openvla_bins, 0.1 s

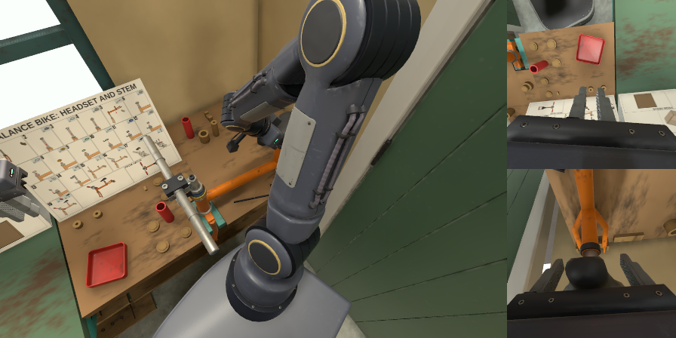R 78 -94 720, 51 14 85, -57 -69 45, 90. L -435 83 461, 0 55 84, -92 33 -22, 15. Base. Camera 1512, 0 -55 -83

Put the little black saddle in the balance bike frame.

123 127 120 128 128 128 208 132 126 129 121 126 117 103 128 128 128
